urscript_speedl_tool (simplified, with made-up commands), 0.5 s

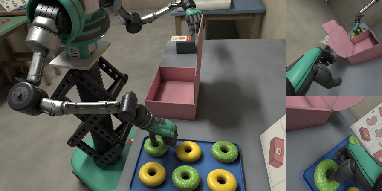R 11 621 600, 0 100 -1, 98 1 19, 25, tips 15 19 124, 15 74 125, 6 43 75, -10 40 66, -21 39 59. L 209 460 1205, 5 86 -50, -8 50 86, 50, tips 15 -14 124, 21 -79 125, 4 -79 126, -13 -80 122, -28 -82 109. Base. Camera 1442, -6 56 82, 99 10 0

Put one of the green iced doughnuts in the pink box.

right: speedl(in_tool([0.000, 0.000, 0.000, 0.00, 0.00, 0.00]), a=5)
right: rq_move(255)
right: set_thumb([0.002, 0.033, -0.005])
right: set_index([0.002, -0.029, -0.004])
right: set_middle([0.000, 0.000, -0.006])
right: set_ring([0.000, -0.001, -0.006])
right: set_little([-0.001, 0.000, -0.004])
left: speedl(in_tool([0.000, 0.000, 0.000, 0.00, 0.00, 0.00]), a=5)
left: rq_move(123)
left: set_thumb([0.000, 0.000, 0.000])
left: set_index([0.000, 0.000, 0.000])
left: set_middle([0.000, 0.000, 0.000])
left: set_ring([0.000, 0.000, 0.000])
left: set_little([0.000, 0.000, 0.000])
set_base([0.000, 0.000, 0.000])
